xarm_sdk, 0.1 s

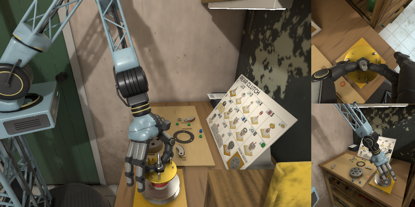R 485 -424 121, 11 -41 -90, -93 -35 5, 28, tips 0 -27 157, 30 95 176, 0 24 159, -30 94 176. Camera 329 -831 570, 31 83 -46, 93 -37 -4
arm.set_servo_cartesian([485.0, -424.4, 120.8, 177.0, -25.1, -68.0])
arm.set_gripper_position(157)
arm.move_thumb(0.0, -27.1, 157.4)
arm.move_index(30.3, 94.9, 176.1)
arm.move_middle(0.0, 24.3, 159.4)
arm.move_ring(-30.3, 94.0, 176.2)

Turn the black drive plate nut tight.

arm.set_servo_cartesian([484.6, -425.2, 119.7, 177.1, -25.1, -68.1])
arm.set_gripper_position(73)
arm.move_thumb(0.0, -15.1, 152.5)
arm.move_index(30.3, 94.7, 176.1)
arm.move_middle(0.0, 6.3, 150.4)
arm.move_ring(-30.3, 94.1, 176.1)
